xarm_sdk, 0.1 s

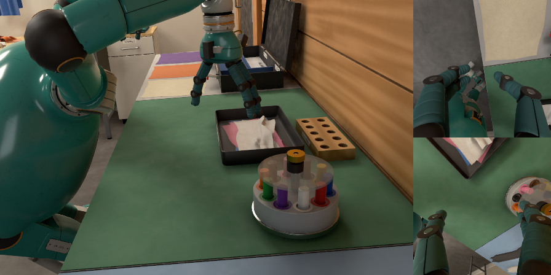R 274 -524 183, -1 -1 -100, 29 -96 1, 126, tips 0 -75 146, 12 74 147, -12 74 147. L 426 245 233, 1 0 -100, 71 -71 0, 42, tips 0 30 146, 12 -29 147, -12 -29 146. Base. Camera -164 -1115 433, 51 76 -40, 81 -58 -7
right.set_servo_cartesian([274.3, -524.1, 182.7, 179.6, 0.5, 16.9])
right.set_gripper_position(850)
right.move_thumb(0.0, -74.6, 145.6)
right.move_index(11.5, 74.1, 146.6)
right.move_middle(-11.5, 74.1, 146.7)
left.set_servo_cartesian([426.1, 244.8, 232.6, 179.8, -0.5, 45.1])
left.set_gripper_position(282)
left.move_thumb(0.0, 30.0, 145.5)
left.move_index(11.5, -29.0, 146.7)
left.move_middle(-11.5, -29.0, 146.5)
base.move(0.0, 0.0, 0.0)

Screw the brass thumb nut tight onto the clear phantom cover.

right.set_servo_cartesian([269.5, -491.5, 183.7, 180.3, 0.5, 21.9])
right.move_thumb(0.0, -74.9, 145.5)
right.move_index(11.5, 74.4, 145.9)
right.move_middle(-11.5, 74.3, 146.2)
left.set_servo_cartesian([426.1, 244.6, 232.4, 179.8, -0.5, 45.1])
left.set_gripper_position(283)
left.move_thumb(0.0, 30.2, 145.5)
left.move_index(11.5, -29.3, 146.7)
base.move(0.0, 0.1, 0.0)
